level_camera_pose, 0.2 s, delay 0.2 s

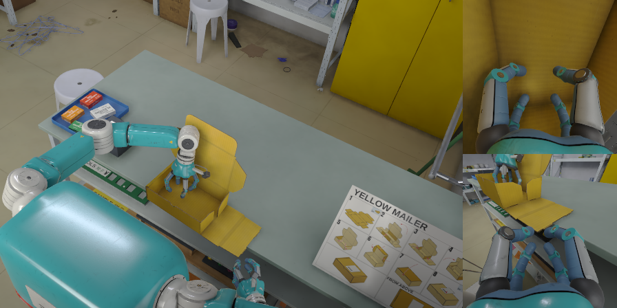R 146 1255 685, -22 19 96, 72 69 2, 26, tips 0 -21 123, 18 0 122, 0 18 123, -18 0 123. L -72 1251 973, -11 97 -22, 29 -18 -94, 59, tips 0 36 123, 36 0 123, 0 -36 123, -36 0 123. Base. Camera 2072, 6 73 68, 100 -9 0
R537814421478519596572569502026t500500500i500500500m500500500r500500500 L482813493489597478529482406059t500500500i500500500m500500500r500500500 B500500500

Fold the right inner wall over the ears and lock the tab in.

R537826423479518596572570502028t500501500i503500501m500503501r497500501 L481818494486596475529480407084i513500503m500475502r501500500
